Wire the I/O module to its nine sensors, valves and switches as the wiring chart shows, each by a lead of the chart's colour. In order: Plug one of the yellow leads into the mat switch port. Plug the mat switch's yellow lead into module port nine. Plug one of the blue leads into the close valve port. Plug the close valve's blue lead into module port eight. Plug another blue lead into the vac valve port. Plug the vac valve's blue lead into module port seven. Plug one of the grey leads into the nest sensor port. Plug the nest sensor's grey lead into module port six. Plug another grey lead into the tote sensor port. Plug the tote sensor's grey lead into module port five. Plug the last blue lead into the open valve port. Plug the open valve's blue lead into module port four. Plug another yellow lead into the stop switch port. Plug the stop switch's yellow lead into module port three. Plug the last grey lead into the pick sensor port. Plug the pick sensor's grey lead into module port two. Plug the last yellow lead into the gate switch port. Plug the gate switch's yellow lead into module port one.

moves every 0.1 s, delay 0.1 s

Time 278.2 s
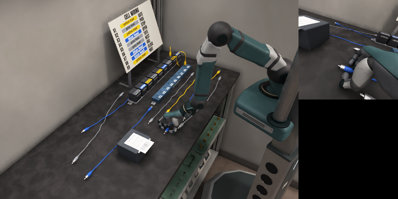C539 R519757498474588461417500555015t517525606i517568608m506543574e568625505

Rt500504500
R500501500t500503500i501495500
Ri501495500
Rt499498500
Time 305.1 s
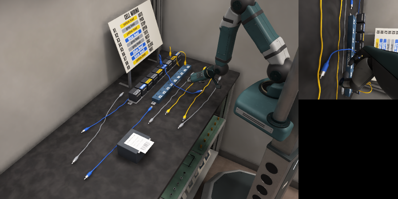C539 R566735584509577563401511501016t518526607i517569608m506545567e605600538

R497443499496489483500
R496452499494486480500m500500503
R495468499493484478500m500500502
R495484499491482477500
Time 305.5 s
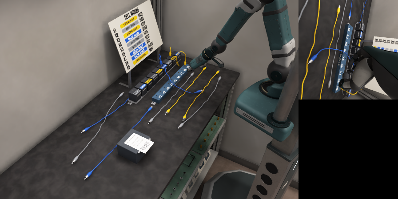C539 R566715583516577561406532485016t518525606i517569608m506544573e618589525

R495497499491481478500
R495503499490481479500
R495506499489481480500
R495507499488480481500
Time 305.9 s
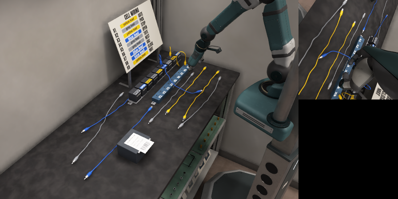C539 R564711582525578557429555456016t518525606i517569608m506544574e616590526

R495507498487480482500
R496506498486480483500
R496506499485480484500
R496507499484480485500
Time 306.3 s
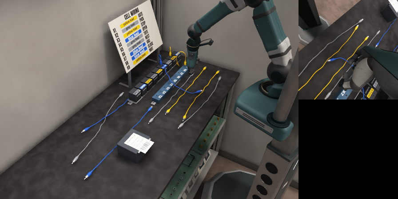C539 R562714581531581550467559426016t518525606i517569608m506544574e603599535

R496508499483481485500
R496511499482481486500
R495517499481482487500
R495525499481483488500
